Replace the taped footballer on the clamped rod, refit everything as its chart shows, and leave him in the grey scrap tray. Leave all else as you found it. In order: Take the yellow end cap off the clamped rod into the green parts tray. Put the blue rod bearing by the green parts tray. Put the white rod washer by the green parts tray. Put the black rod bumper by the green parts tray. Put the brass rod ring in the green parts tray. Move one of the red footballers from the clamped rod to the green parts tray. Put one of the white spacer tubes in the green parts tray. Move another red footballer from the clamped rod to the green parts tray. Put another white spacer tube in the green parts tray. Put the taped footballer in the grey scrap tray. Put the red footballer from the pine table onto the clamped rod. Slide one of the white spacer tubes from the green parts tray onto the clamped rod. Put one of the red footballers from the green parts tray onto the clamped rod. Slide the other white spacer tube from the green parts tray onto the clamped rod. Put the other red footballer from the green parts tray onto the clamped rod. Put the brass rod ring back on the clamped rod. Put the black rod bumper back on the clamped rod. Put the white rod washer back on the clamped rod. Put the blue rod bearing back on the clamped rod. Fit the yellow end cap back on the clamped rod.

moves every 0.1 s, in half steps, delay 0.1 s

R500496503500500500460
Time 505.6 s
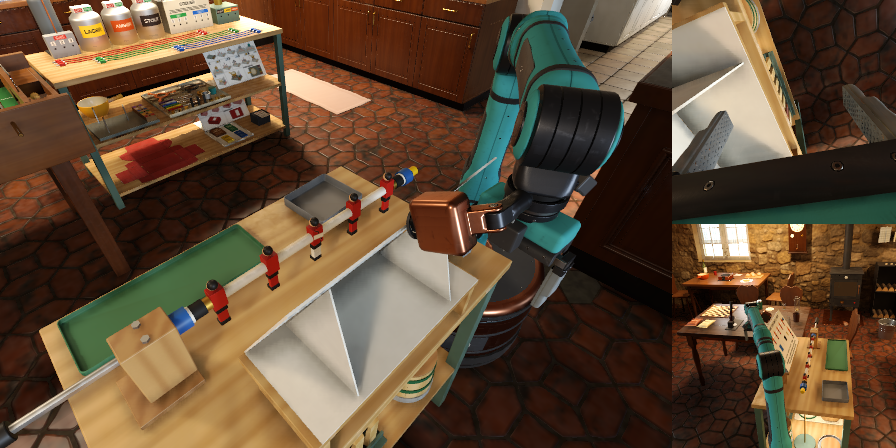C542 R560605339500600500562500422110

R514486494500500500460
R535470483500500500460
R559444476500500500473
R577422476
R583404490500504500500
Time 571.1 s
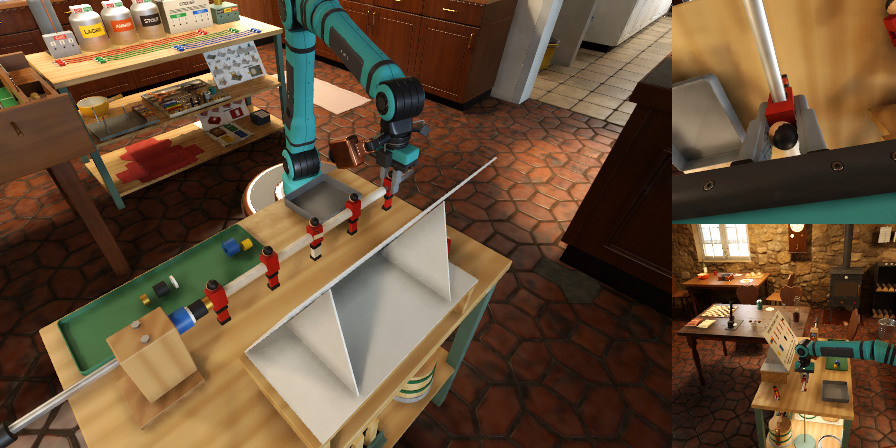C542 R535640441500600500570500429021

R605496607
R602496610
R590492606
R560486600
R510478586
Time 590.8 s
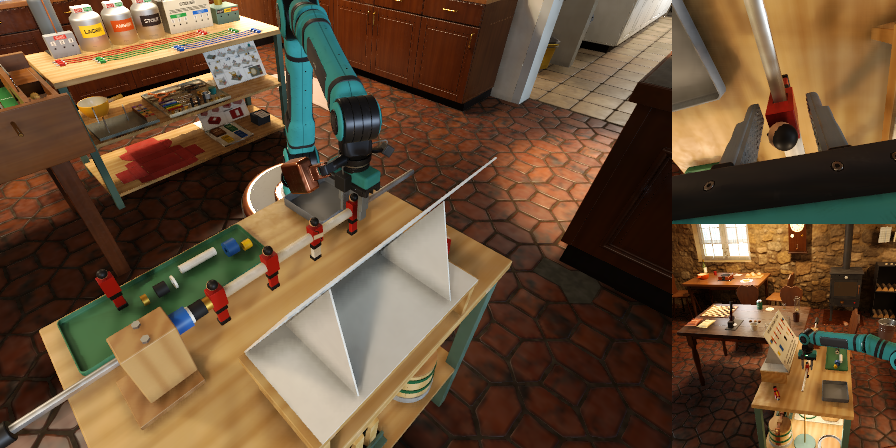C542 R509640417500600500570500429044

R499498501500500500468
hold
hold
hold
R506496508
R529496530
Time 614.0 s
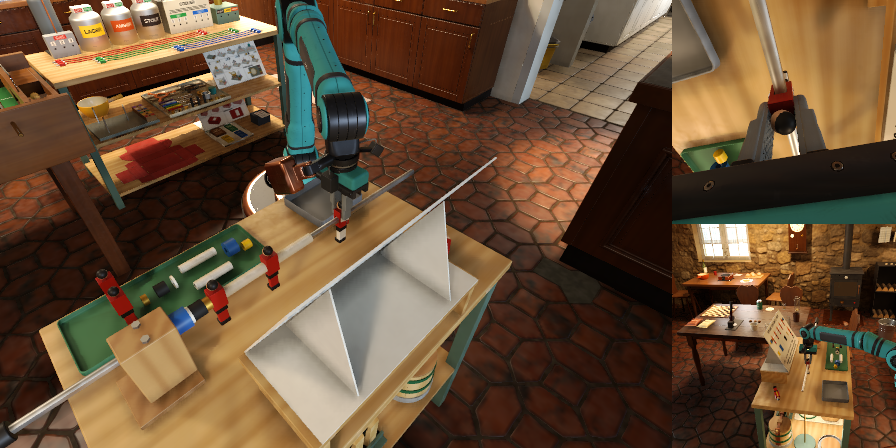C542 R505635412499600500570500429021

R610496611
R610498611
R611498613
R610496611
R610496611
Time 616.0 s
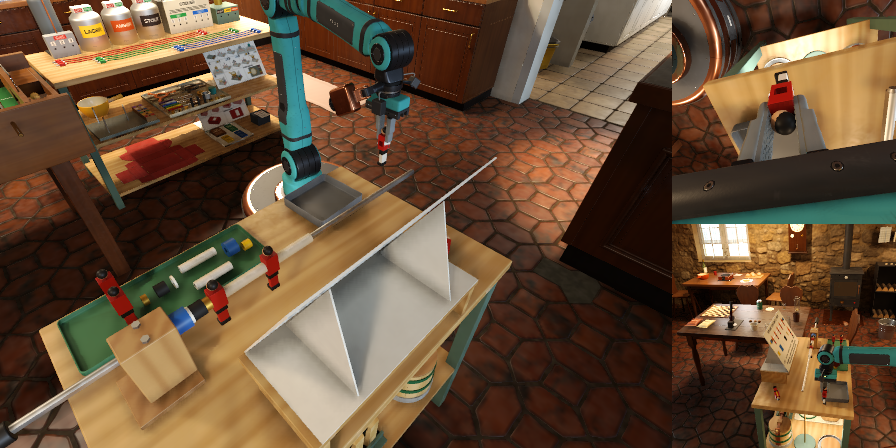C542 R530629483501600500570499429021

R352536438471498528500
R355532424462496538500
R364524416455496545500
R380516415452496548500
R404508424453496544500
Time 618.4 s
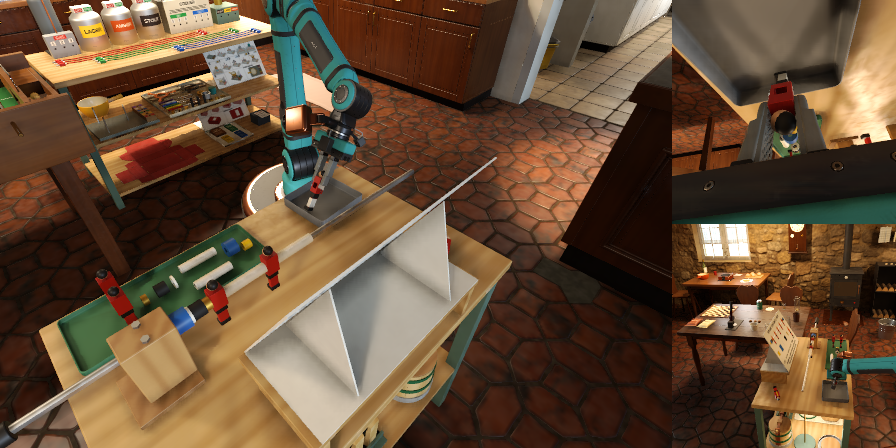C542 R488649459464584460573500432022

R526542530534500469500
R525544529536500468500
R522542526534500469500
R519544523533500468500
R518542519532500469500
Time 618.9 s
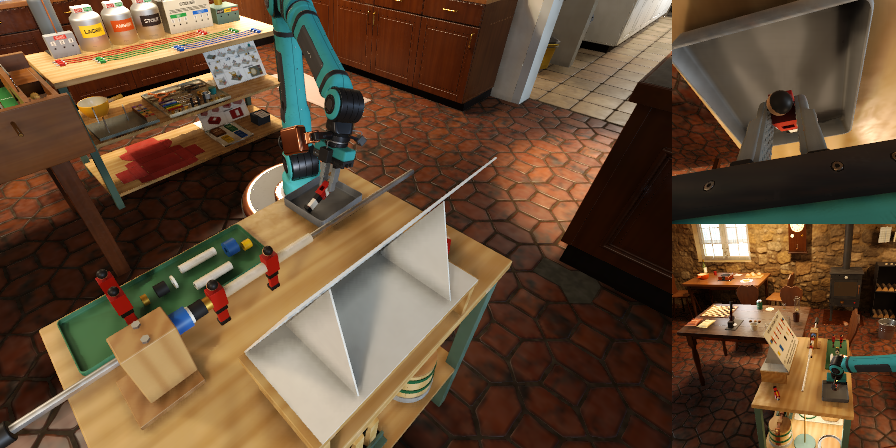C542 R493658464481596480573500432022

R513540515529500472500
R509532511523500478500
R504520507517500485500
hold
R500504503
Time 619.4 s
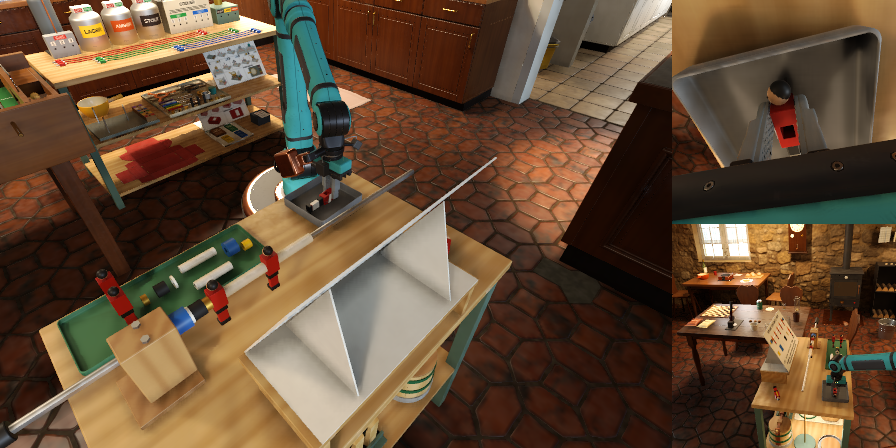C542 R496665467499600498573500432022

hold
hold
R499498501
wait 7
R500498503500500500528
hold
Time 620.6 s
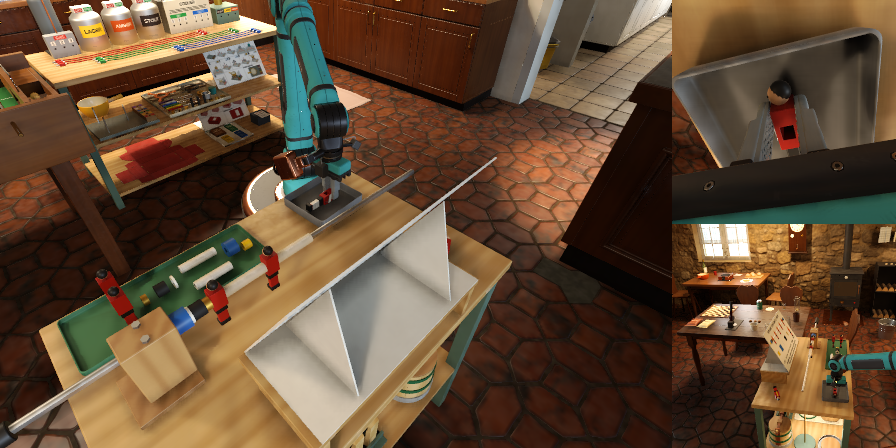C542 R496665467500600500573500432022

hold
hold
R500490500
R504462501499498501500
R514432502499490501500
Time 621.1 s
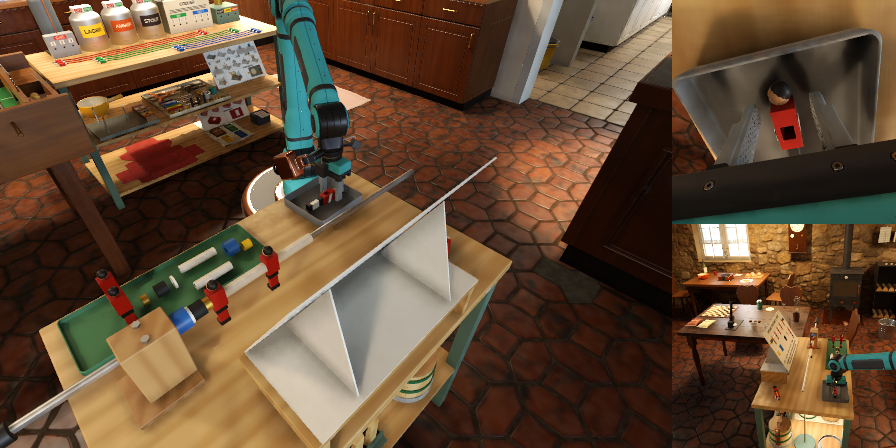C542 R496665467500600500573500432050

R540406504497474506500
R568394506496454510500
R594394506496434516500
R608400502496420519500
R613410499499412521500
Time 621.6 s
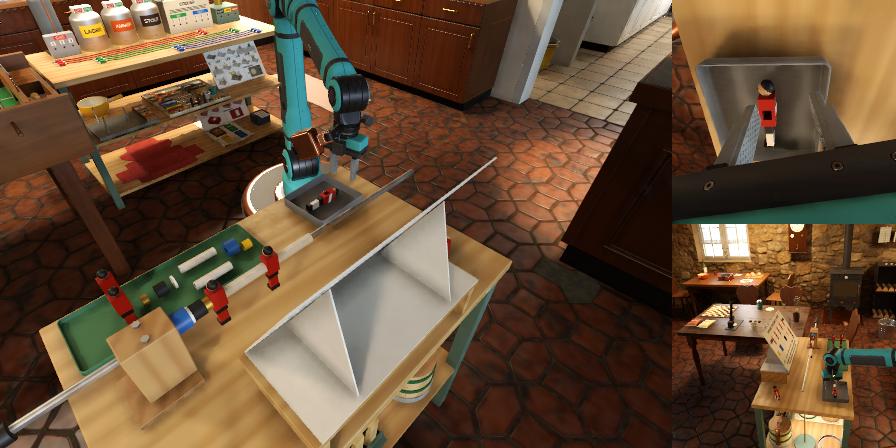C542 R507647468494600497588504453050

R613420494501408523500
R609432490502404527500
R603444484502404527500
R596460480504404528500
R588470476505404530500
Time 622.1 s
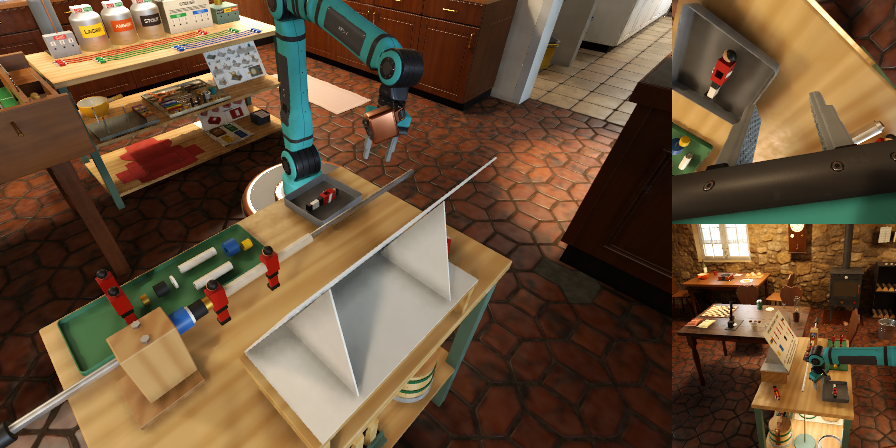C542 R529632465480597489596521516050

R581482472507406531500
R577490468508406532500
R571502465508406532500
R567508464507406534500
R564512461507406534500
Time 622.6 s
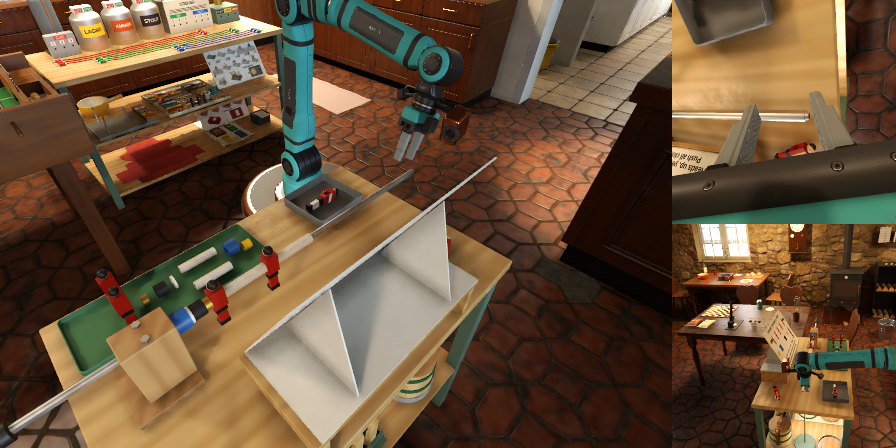C542 R545630459470593478560537571050

R564512458508408535500
R561516453507408537500
R559522449508408538500
R553526443508408538500
R550532438508408541500
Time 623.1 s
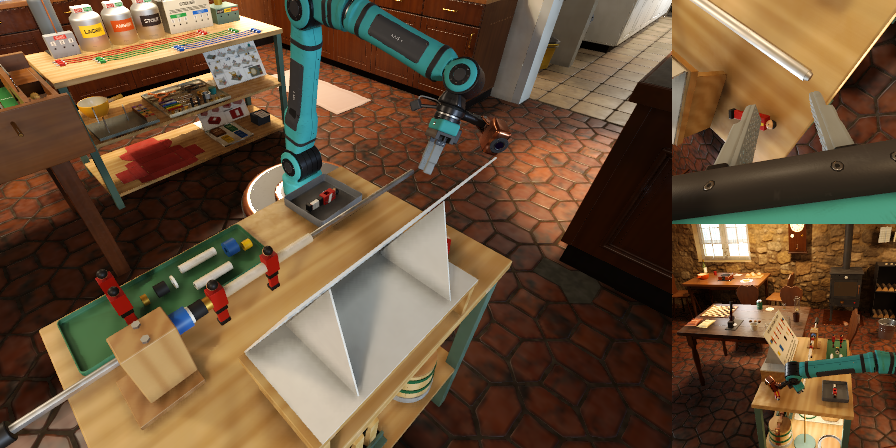C542 R557634450467586461494539592050

R546538428508410541500
R540546420507410542500
R534554411507412545500
R527558407507414545500
R520560406506422544500
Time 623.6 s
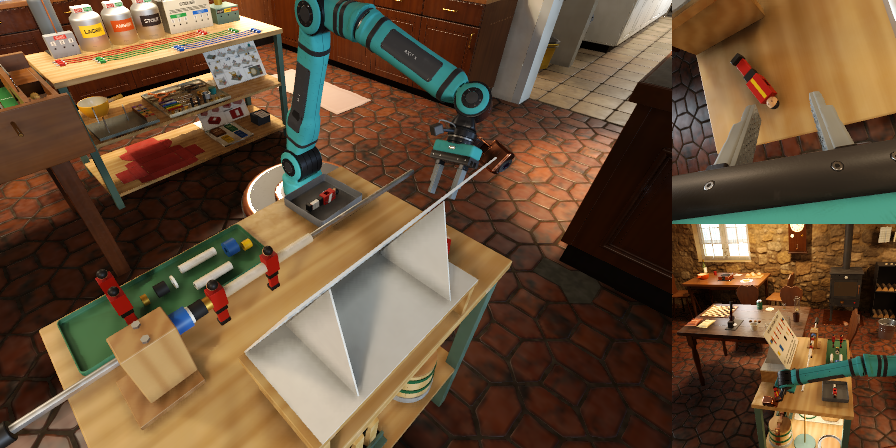C542 R566643434471579447432522570050

R513556413503434538500
R506546429502448530500
R503534448501462523500
R501518470
hold
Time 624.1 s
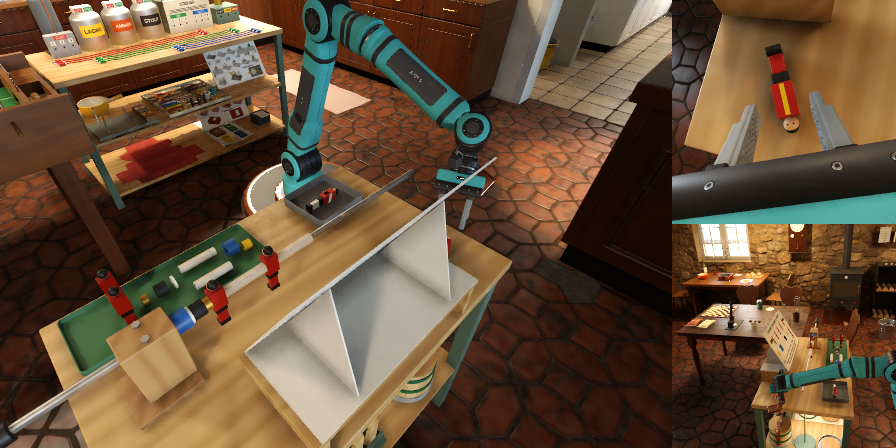C542 R569653419476575438407501537050

hold
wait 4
R496496502
hold
hold
R499496501
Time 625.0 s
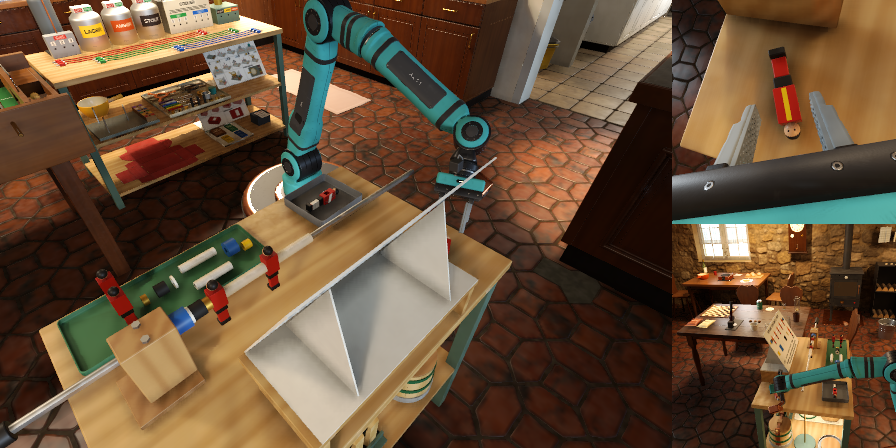C542 R568654417476574437406500535050

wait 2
R499500501
R499516501
R500534503
R500550503
R500554503
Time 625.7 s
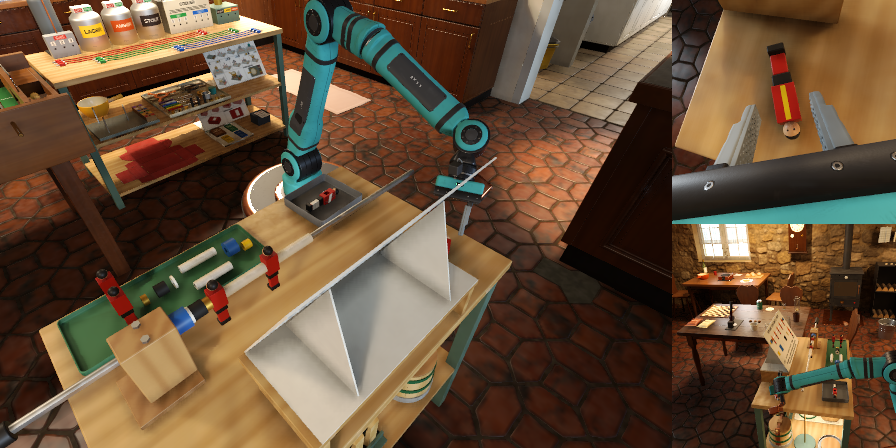C542 R568657417476574437406500535050

R499548501
R499538501
R499522501
hold
hold
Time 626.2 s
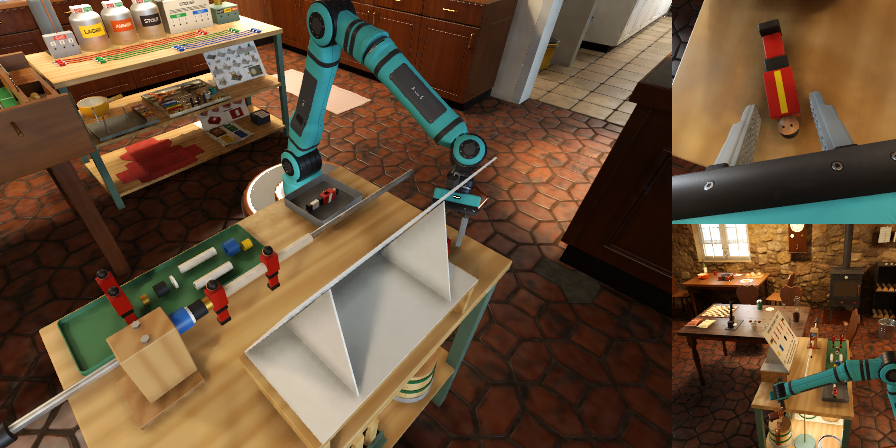C542 R569666417476574437406500535050

hold
R499498501500500500464
hold
hold
hold
R499490501
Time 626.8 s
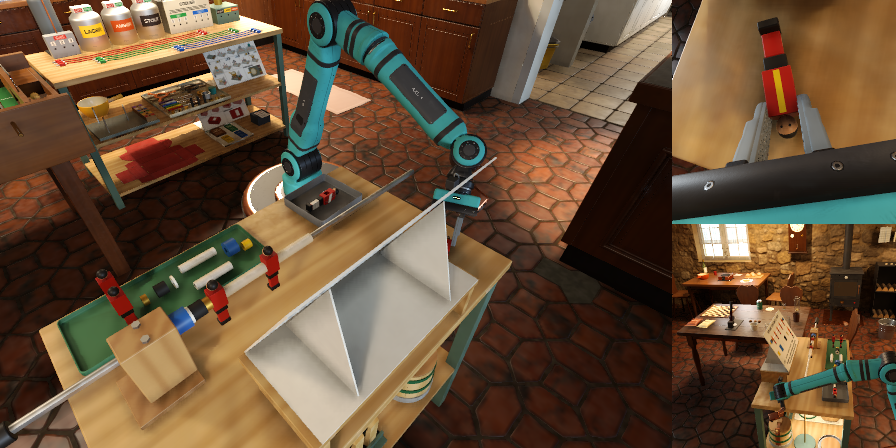C542 R569666417476574437406500535027

R499462501
R497424503
R496386507501504496500
R495368514502510489500
R492380529506522473500
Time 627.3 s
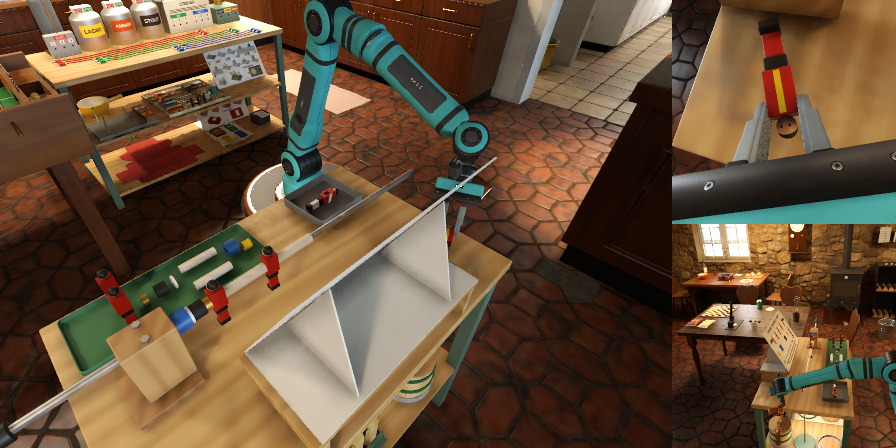C542 R568655418477575438407500536027

R489408544509536459500
R486440561511550442500
R485466571514558433500
R485478577516562427500
R485484577516564425500
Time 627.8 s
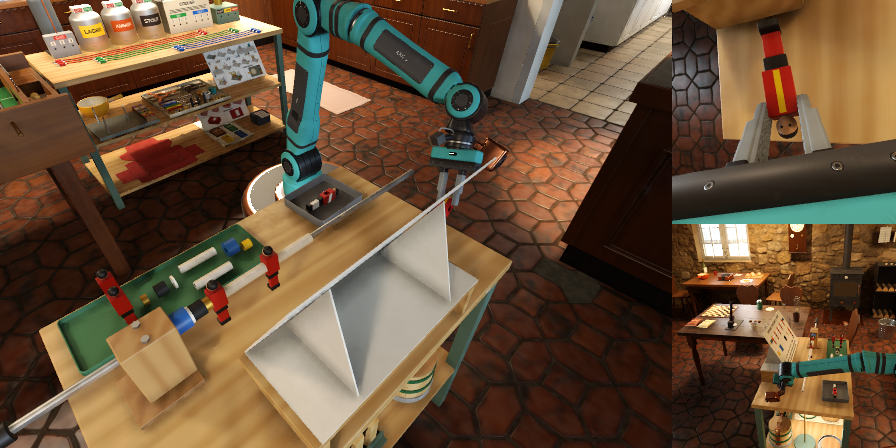C542 R567640428487585448425526561027

R485484577517566423500
R485484577517566423500
R487482578517564423500
R487482575516564425500
R487480573516564425500
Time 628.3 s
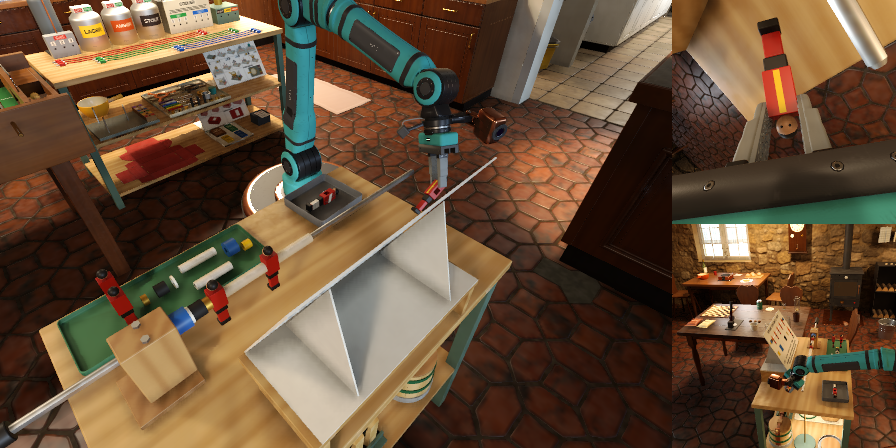C542 R564638443513590459480543588027

R487480573516564425500
R485478571516564425500
R484478570516566425500
R482478568516564425500
R484480564515562429500
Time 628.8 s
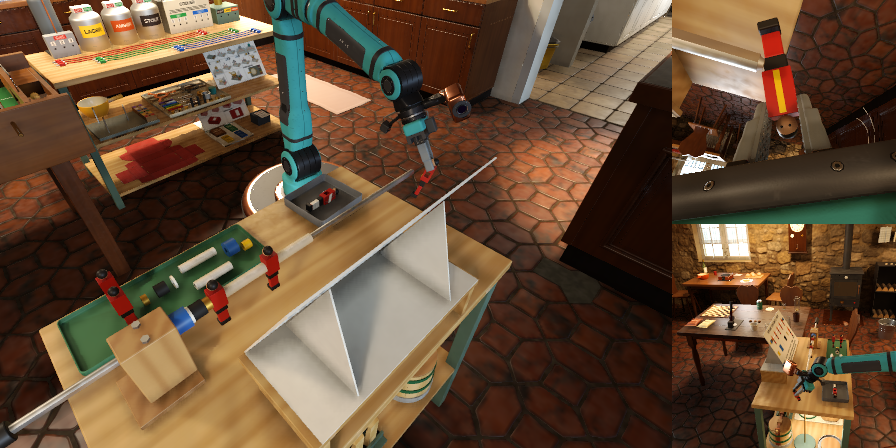C542 R562634457540580456541527587027

R479486549512552440500
R474496531510540454500
R470504505505524472500
R470506488502512486500
R475504485
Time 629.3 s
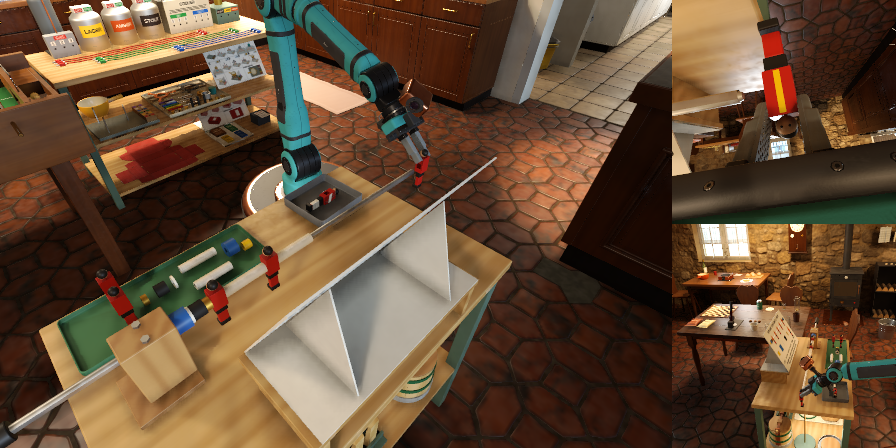C542 R557633464552567447571501571027

hold
hold
hold
hold
R490498490501500501500
R482498481
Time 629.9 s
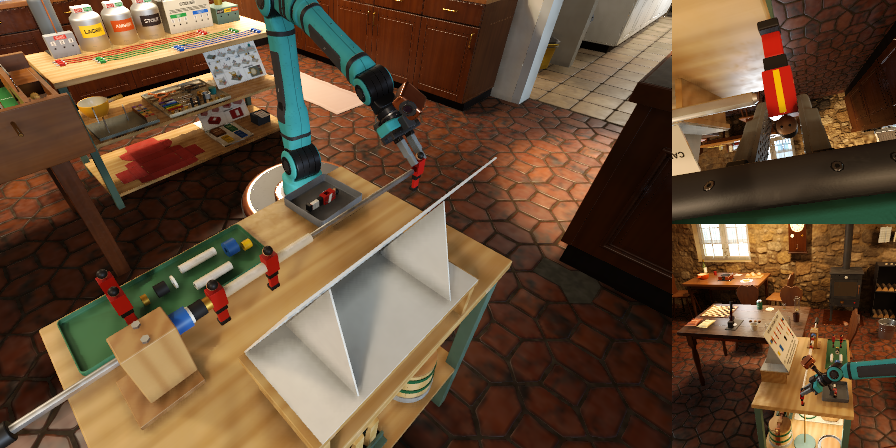C542 R555633462552567447572500570027

R474498473
R469498471
R467496471
R465498470
R468498473
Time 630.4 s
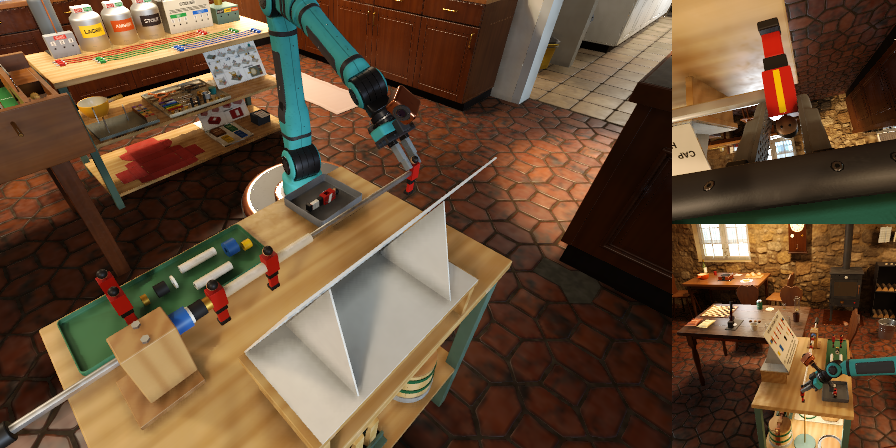C542 R550633456552567447571500570027

R472498477
R480498484
hold
hold
hold
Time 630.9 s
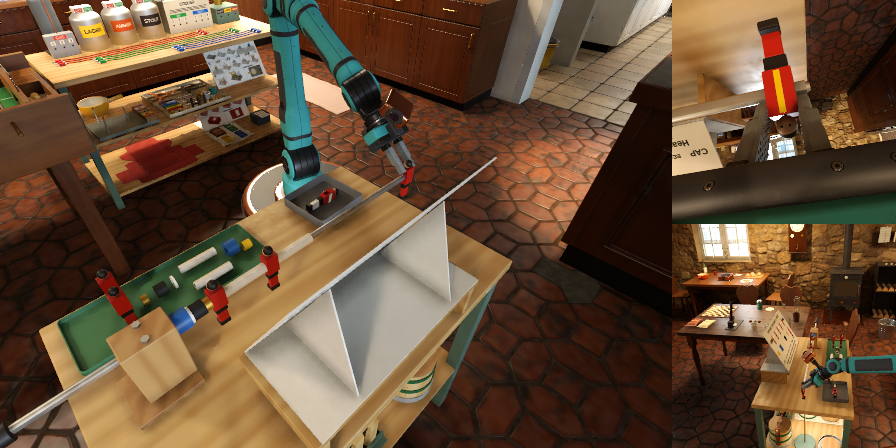C542 R546633452552567447571500570027

hold
R497498503501500501518
hold
hold
hold
R492484512
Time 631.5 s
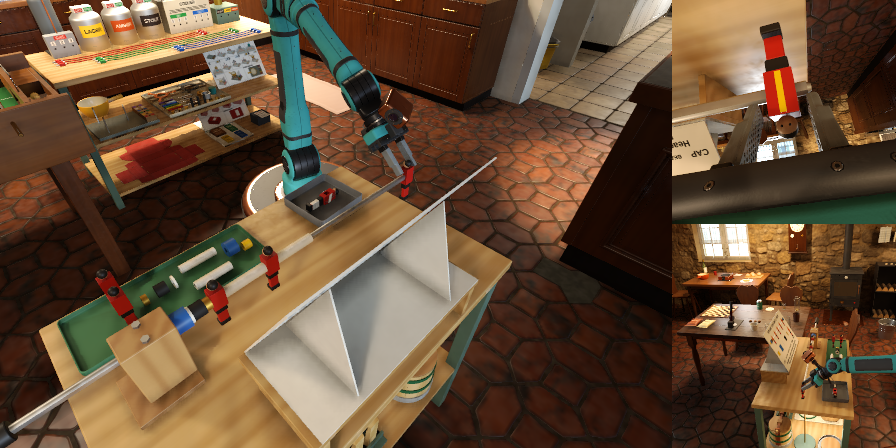C542 R546634452551568448572500570045

R474464528
R452446537501502499500
R430442530504508498500
R411460504511520500500
R394486469518532501500
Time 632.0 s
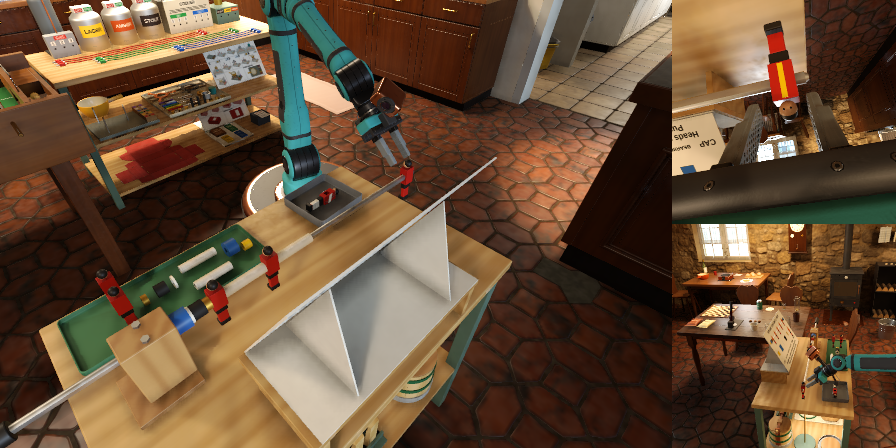C542 R540627456551568448572499569045

R381508440526542502500
R373520425530546501500
R370524419530550501500
R369524418530550501500
R369526418530550501500
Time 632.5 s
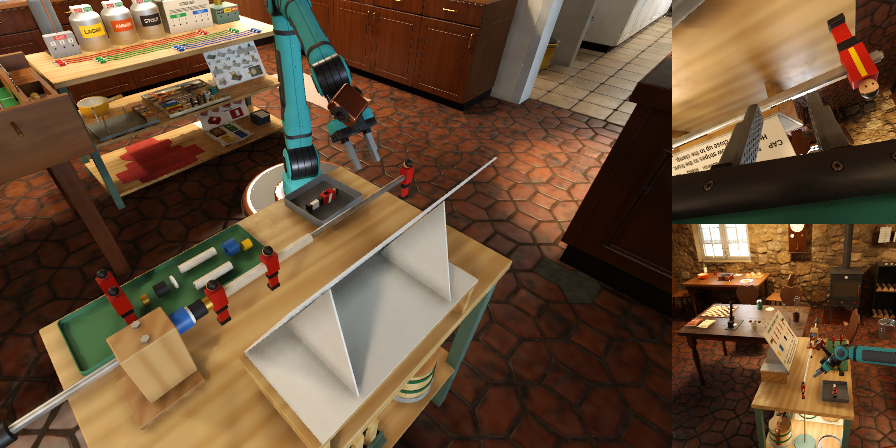C542 R517627446538577448587489548045

R369526418531550502500
R367526419530550503500
R369524421530550503500
R369524421530550503500
R370526419531550502500
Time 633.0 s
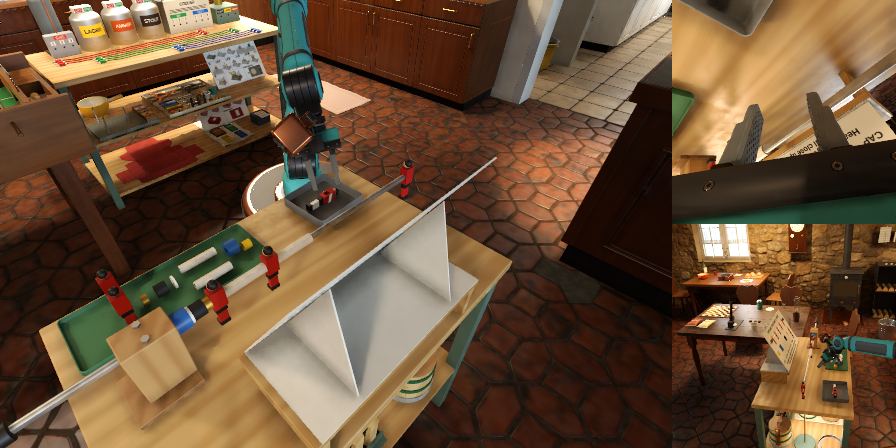C542 R492633430522587455598482513045

R370526419531550502500
R369526421531550502500
R370526422530550503500
R370524422530550503500
R373524422530550503500
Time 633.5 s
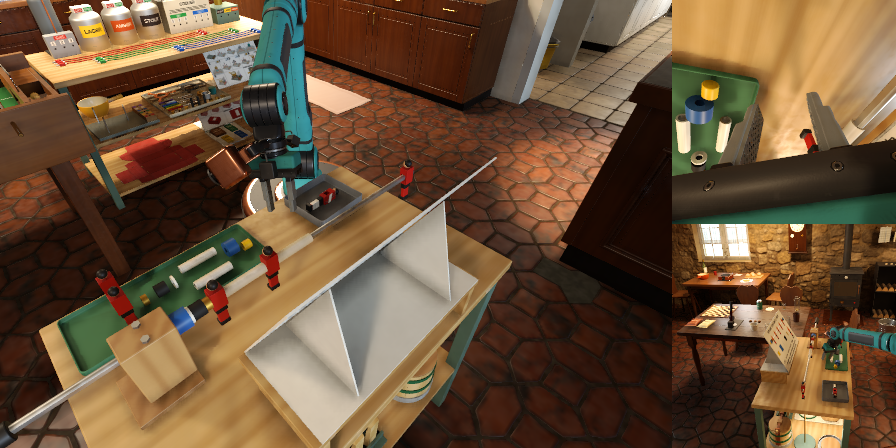C542 R466638415509595470596483476045

R373524422530550501500
R375526423530550501500
R376532425530550501500
R389540434528544502500
R409554445523536502500
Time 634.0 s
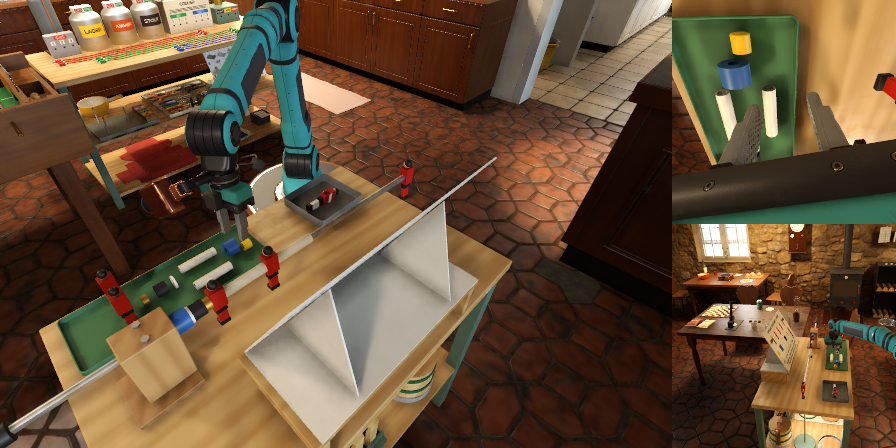C542 R441643399502599488582492443045

R437560462517524502500
R463558479509514503500
R483544489504508501500
R494524497
hold
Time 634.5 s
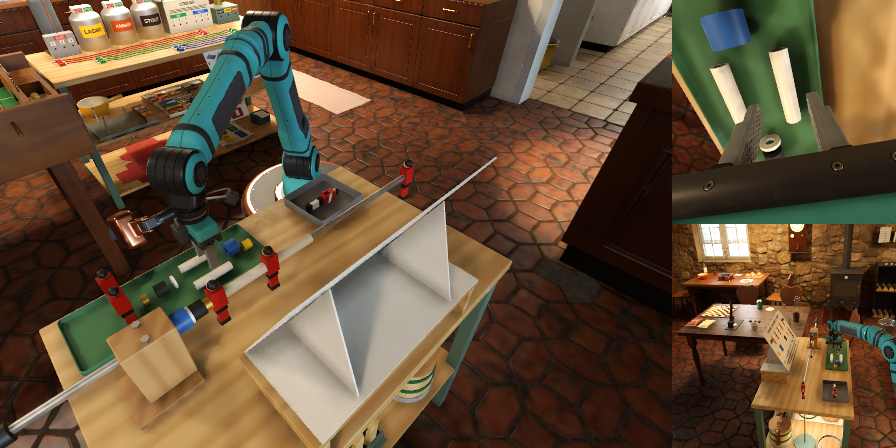C542 R428654391500600500570500429045

hold
R501498501
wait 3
R503498503
R504498501
hold
hold
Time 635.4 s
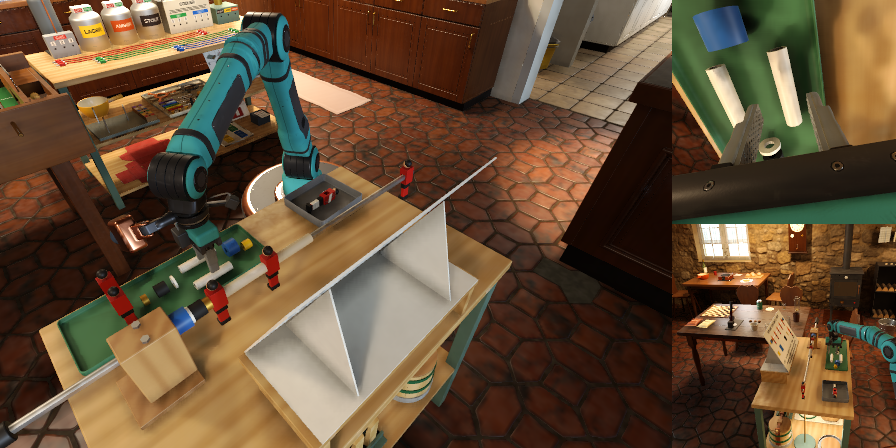C542 R428655391500600500570500428045

hold
hold
R504514501
R506532500
R506548500
R503552500
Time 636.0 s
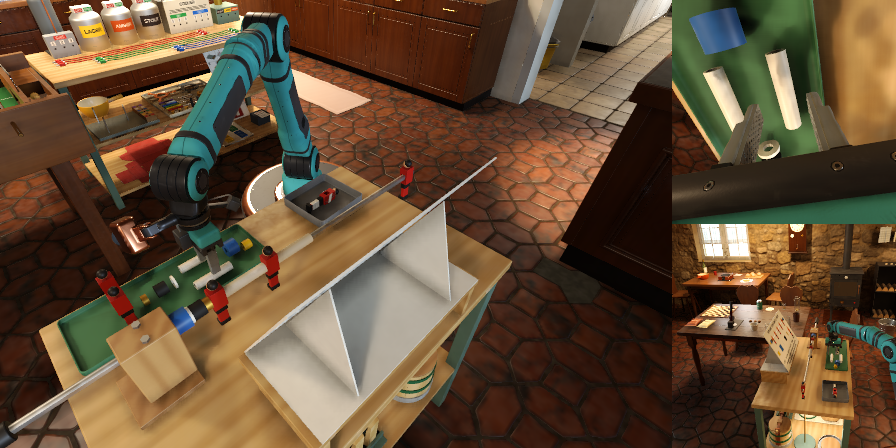C542 R428657391500600500570500428045

R501546501
R500536503
R501522501
hold
R501502501
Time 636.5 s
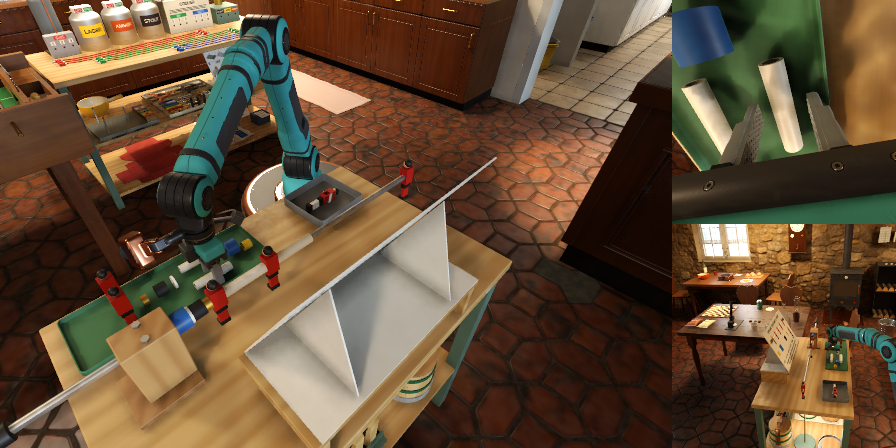C542 R429666391500600500570500428045

hold
hold
R500498503500500500467
hold
hold
R501496501
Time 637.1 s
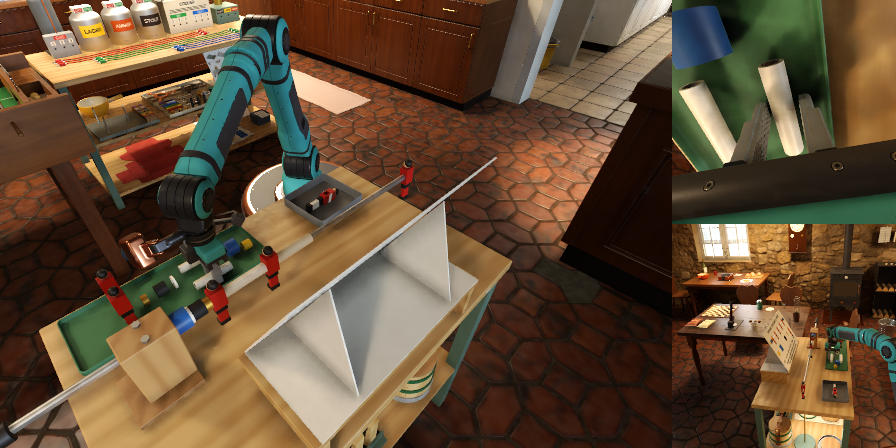C542 R429667391500600500570500428020

hold
hold
R503482503
R507454507
R526436519
R552436541
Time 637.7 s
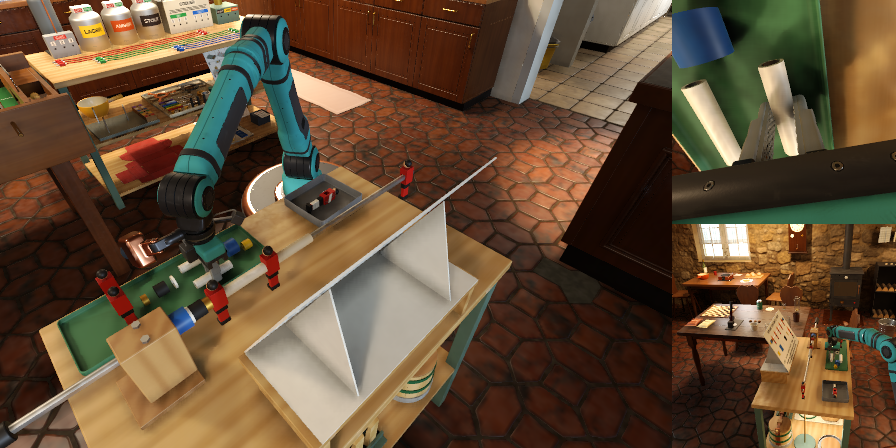C542 R429665391500600500570500428020

R583450561
R604464579
R617470588
R622474592
R623476594
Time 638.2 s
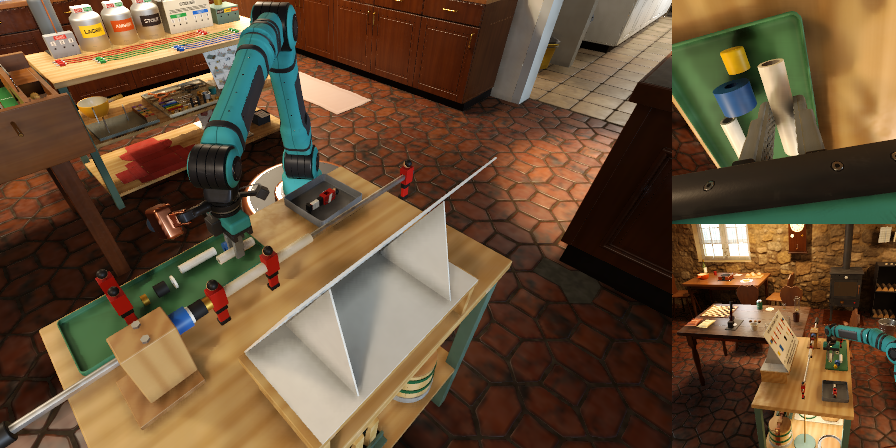C542 R444655402500600500570500428020

R626476594
R626476594
R625476595
R623476594
R623476594
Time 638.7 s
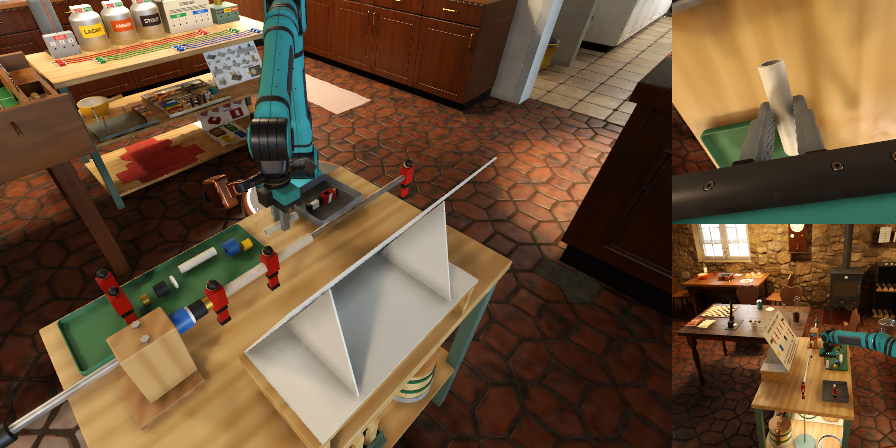C542 R469651420499600500570500428020

R623476594
R623476594
R623476594
R623476594
R625476595
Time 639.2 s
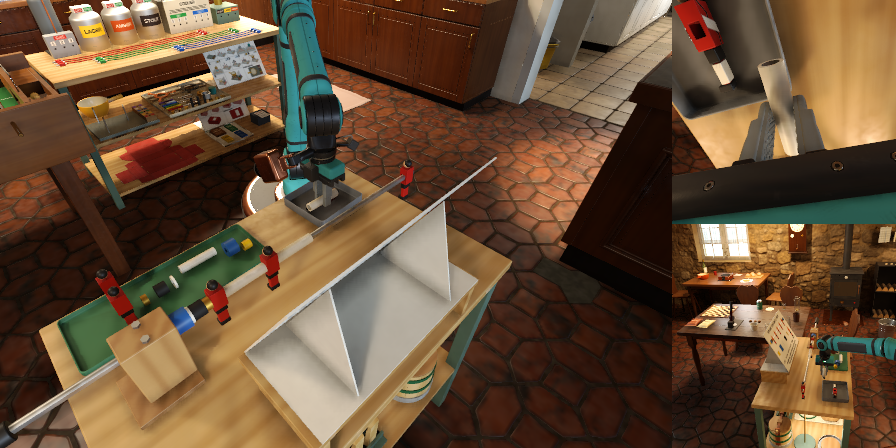C542 R494647438499600499570500428020

R625476595
R625478595
R623476594
R623476594
R623476594
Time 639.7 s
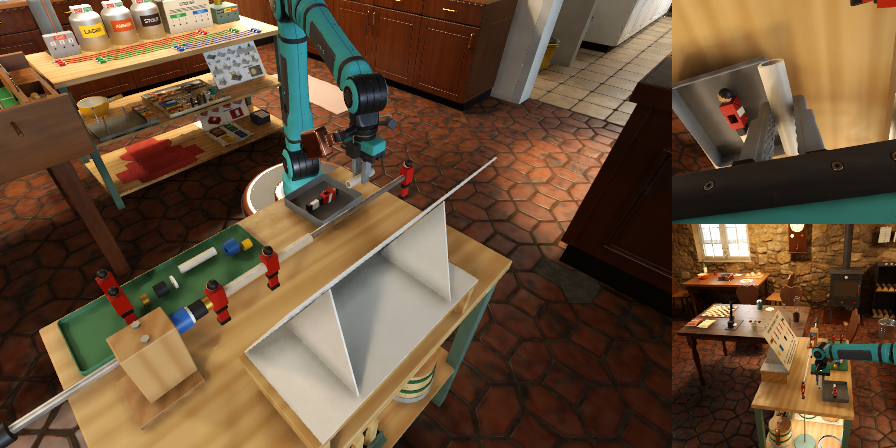C542 R519643457499600499570500428020

R625476592
R625476592
R627480578
R629486553
R619494513
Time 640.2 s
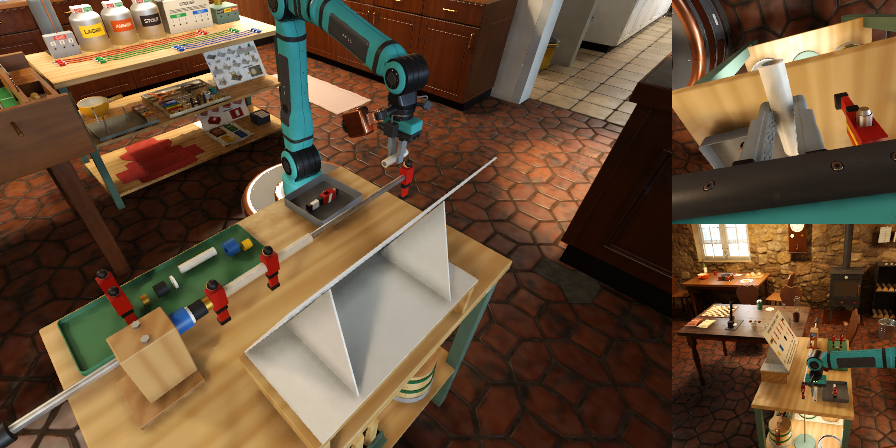C542 R543638475499600499570500428020

R602504473
R569508447
R532506442
R507502455
R495498473
